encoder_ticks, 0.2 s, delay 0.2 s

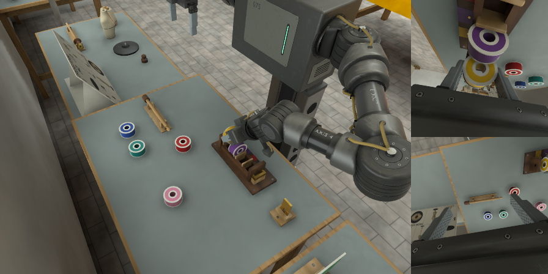R joints 139 30 -93 132 -75 46 -163, 345 -175 354, 0 0 -100, 0 100 0, 110. L joints 85 50 -101 137 -44 -6 77, 355 123 91, -3 -62 -78, 100 -6 0, 56. Torso joints 744. Camera 796 590 795, -38 -54 -75, -82 58 0
3627,2395,993,3553,1192,2566,194,110,3015,2616,900,3606,1552,1980,2920,56,744

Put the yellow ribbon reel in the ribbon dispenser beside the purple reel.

3626,2395,994,3554,1193,2565,195,110,2966,2611,885,3576,1575,1954,2864,52,745
